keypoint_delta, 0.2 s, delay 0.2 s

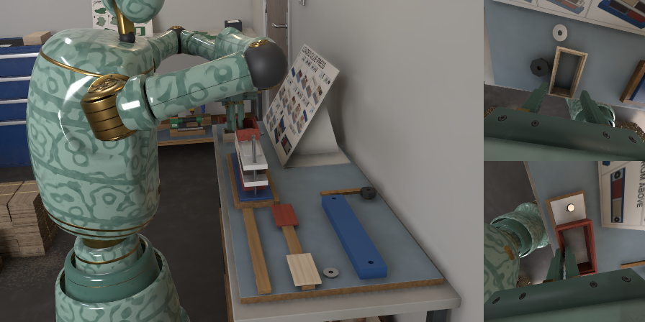R -32 421 1231, 0 100 -1, 100 0 9, 6. L -61 498 1487, 0 100 1, 5 1 -100, 63. Base. Camera 572, -2 39 92, 100 5 0

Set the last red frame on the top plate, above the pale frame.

R499503499506501501495501500 L500500500 B500500500
